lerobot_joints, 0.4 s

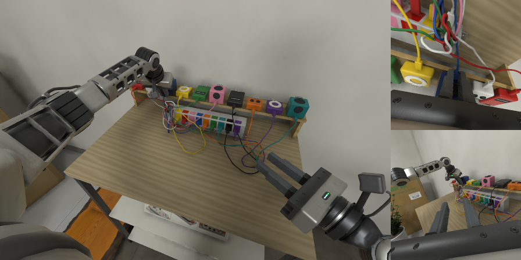R joints 46 56 -81 129 114 13 121, 383 -10 209, 48 88 0, 88 -48 0, 29. L joints 63 41 -47 55 49 -68 21, 652 432 129, 49 14 -86, -27 96 0, 11. Torso joints 465. Base. Head 25 42. Camera 115 35 505, 67 31 -67, 42 -91 0
{"right_j1.pos": 46.4, "right_j2.pos": 56.5, "right_j3.pos": -81.3, "right_j4.pos": 128.8, "right_j5.pos": 114.0, "right_j6.pos": 13.2, "right_j7.pos": 120.5, "right_grip.pos": 26, "left_j1.pos": 63.0, "left_j2.pos": 41.4, "left_j3.pos": -47.5, "left_j4.pos": 54.9, "left_j5.pos": 49.3, "left_j6.pos": -68.2, "left_j7.pos": 21.1, "left_grip.pos": 10, "t1.pos": 465.5, "forward.pos": 0.0, "left.pos": 0.0, "turn_left.pos": 0.0, "pan.pos": 24.9, "tilt.pos": 42.1}

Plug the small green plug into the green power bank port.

{"right_j1.pos": 46.3, "right_j2.pos": 56.5, "right_j3.pos": -81.3, "right_j4.pos": 128.8, "right_j5.pos": 114.0, "right_j6.pos": 13.2, "right_j7.pos": 120.6, "right_grip.pos": 26, "left_j1.pos": 63.6, "left_j2.pos": 43.2, "left_j3.pos": -48.3, "left_j4.pos": 53.3, "left_j5.pos": 56.9, "left_j6.pos": -65.9, "left_j7.pos": 8.5, "left_grip.pos": 0, "t1.pos": 465.4, "forward.pos": -0.1, "left.pos": 0.0, "turn_left.pos": 0.0, "pan.pos": 24.9, "tilt.pos": 42.1}
